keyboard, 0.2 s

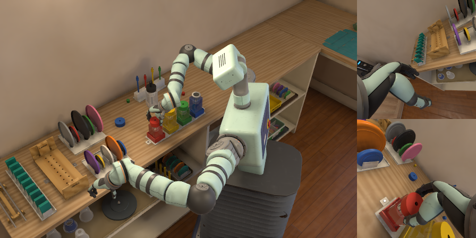R -114 1248 1331, -1 100 -1, -79 0 61, 51, tips 10 6 104, 20 70 105, 5 70 105. L -277 1160 835, 0 100 0, 99 0 -16, 60, tips 13 -3 104, 20 -75 105, 6 -76 105. Base. Camera 1361, 0 68 73, 100 0 0

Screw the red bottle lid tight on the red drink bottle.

R> q3 z2 thumb 0 -2 0 index 0 2 0 middle 0 2 0
